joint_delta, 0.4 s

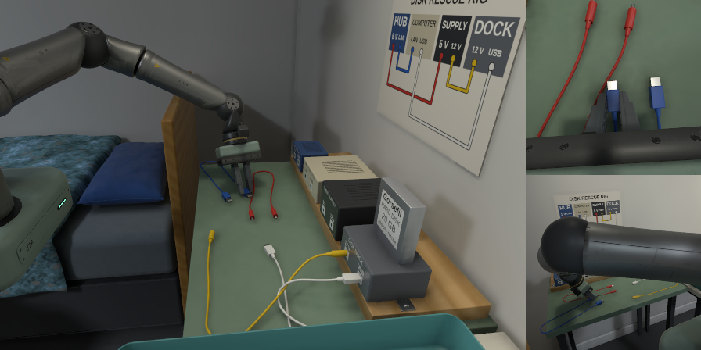R joints -75 76 -59 84 39 56 87, 526 286 16, 14 -43 -89, -95 -32 0, 15. Torso joints 528. Base. Camera 464 -546 455, 12 90 -43, 99 -13 1

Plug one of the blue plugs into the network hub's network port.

R482447489528473461388485 T502 B500500500
